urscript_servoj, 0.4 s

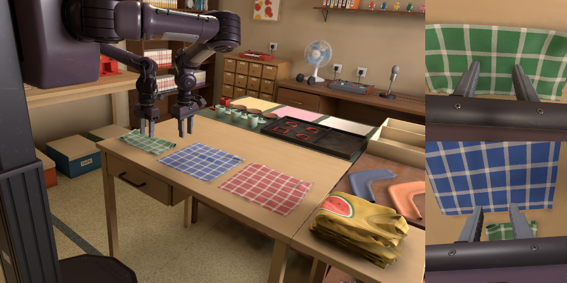R joints 88 39 -112 101 -65 -10 63, 457 -166 882, 6 0 -100, -100 3 -6, 36. L joints 69 18 -97 81 -73 -17 149, 450 46 823, -1 0 -100, -4 -100 0, 46. Torso joints 798. Base. Camera -415 -887 1332, 76 52 -39, 58 -81 6
servoj([1.5272, 0.6764, -1.9608, 1.7669, -1.1378, -0.1680, 1.1018]) # right
rq_move(171) # right
servoj([1.1989, 0.3160, -1.6926, 1.4061, -1.2761, -0.3042, 2.5979]) # left
rq_move(149) # left
set_torso([0.798])
set_base([0.000, 0.000, 0.0000])

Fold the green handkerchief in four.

servoj([1.1631, 0.3114, -1.7113, 1.3840, -1.2286, -0.3306, 2.5734]) # left
